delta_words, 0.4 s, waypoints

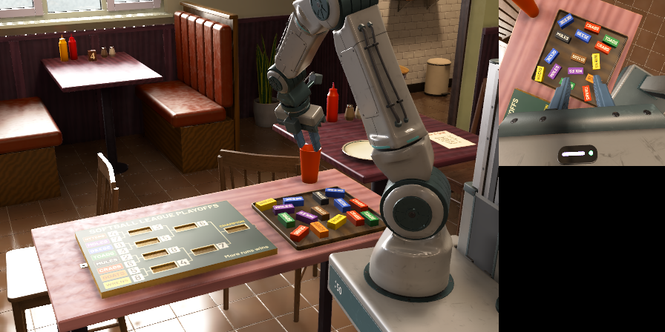R 144 498 1408, 28 88 37, 78 1 -62, 36. Base. Camera 748, 0 37 93, 100 1 0

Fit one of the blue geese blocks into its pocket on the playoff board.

R left 17 down 91 away 96 cw 28 tipright 1 B500500500
